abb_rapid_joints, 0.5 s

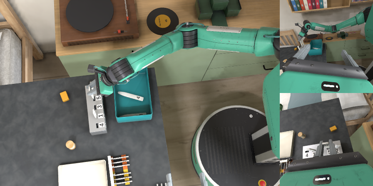R joints 64 23 -48 77 -144 74 32, 837 -167 167, 68 9 -73, 12 -99 -2, 19. L joints 25 32 6 118 -68 86 -52, 488 205 295, 5 -98 -17, -97 -1 -26, 110. Torso joints 592. Camera 644 269 1338, -1 -33 -94, -100 4 0
T_ROB_R: MoveAbsJ [63.6,23.1,-48.5,77.4,-144.2,73.6,31.7], vmax, fine, tool0;
T_ROB_R: g_MoveTo 19.1;
T_ROB_L: MoveAbsJ [25.5,31.6,5.6,117.6,-67.7,86.0,-52.2], vmax, fine, tool0;
T_ROB_L: g_MoveTo 110.0;
Set_torso [592.1];

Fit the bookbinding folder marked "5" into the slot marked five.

T_ROB_R: MoveAbsJ [61.0,23.0,-49.4,76.2,-145.3,70.5,32.0], vmax, fine, tool0;
T_ROB_R: g_MoveTo 9.2;
